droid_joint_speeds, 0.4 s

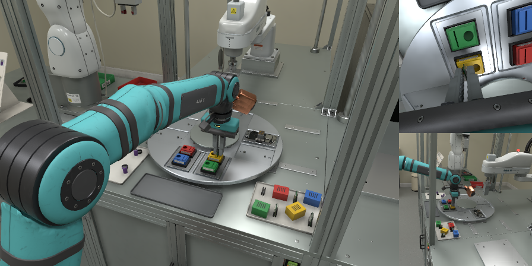R joints 29 18 86 0 76 -6, 735 -367 78, -1 1 -100, 38 92 1, 8. Base. Camera -47 -308 647, 84 0 -54, 0 -100 0

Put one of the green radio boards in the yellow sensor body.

[0.00, 0.00, 0.00, 0.00, 0.00, 0.00, 0.83, 0.000, 0.000, 0.000]
